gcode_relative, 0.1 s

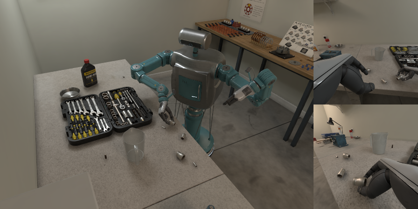R 568 84 891, 5 70 -71, 100 -7 -1, 12, tips 15 28 124, 15 67 125, 6 44 64. L 519 394 1143, -6 -61 -79, -100 9 0, 17, tips 15 -24 124, 15 -70 126, 7 -43 74. Base. Camera 1537 647 1807, -67 -47 -57, -57 82 1

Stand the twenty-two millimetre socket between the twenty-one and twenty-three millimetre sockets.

T1 G91 G1 X7.4 Y-7.6 Z10.3 A-3.0 B0.5 C0.7 S0.0
T2 G91 G1 X0.0 Y0.0 Z0.0 A0.0 B0.0 C0.0 S16.2
